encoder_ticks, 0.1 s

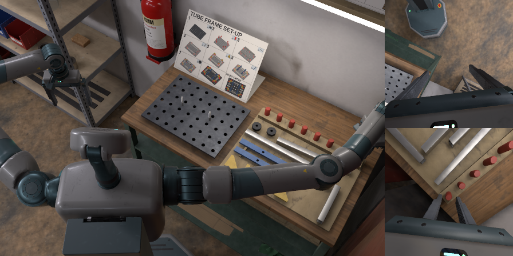R joints 27 85 -16 45 -100 95 -138, 341 -922 101, 0 1 -100, 100 7 0, 45. L joints 114 48 -101 116 -73 89 -114, 525 235 238, 0 0 -100, 0 100 0, 128. Torso joints 714. Base. Camera -490 -259 1510, 57 1 -82, -2 -100 -2
2350,3018,1865,2555,911,3125,474,45,3347,2590,897,3365,1222,3063,756,128,714,0,0,2048

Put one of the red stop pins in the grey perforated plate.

2348,3017,1865,2557,905,3120,476,45,3347,2589,897,3365,1223,3064,757,128,714,0,0,2048
